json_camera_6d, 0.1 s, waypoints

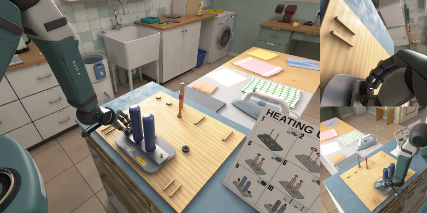R -139 94 774, 54 64 55, -10 -59 80, 21, tips 15 28 124, 23 64 125, 6 64 124. Base. Camera 592, -2 -80 -60
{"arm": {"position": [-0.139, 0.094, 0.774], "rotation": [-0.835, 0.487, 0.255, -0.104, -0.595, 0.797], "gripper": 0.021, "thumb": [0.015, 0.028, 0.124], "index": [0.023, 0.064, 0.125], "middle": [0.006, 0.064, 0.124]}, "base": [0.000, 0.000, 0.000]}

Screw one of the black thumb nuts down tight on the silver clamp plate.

{"arm": {"position": [-0.138, 0.093, 0.774], "rotation": [-0.866, 0.430, 0.256, -0.060, -0.598, 0.800], "gripper": 0.007, "thumb": [0.018, 0.056, 0.114], "index": [0.022, 0.053, 0.121], "middle": [0.006, 0.053, 0.120]}, "base": [0.000, 0.000, -0.001]}
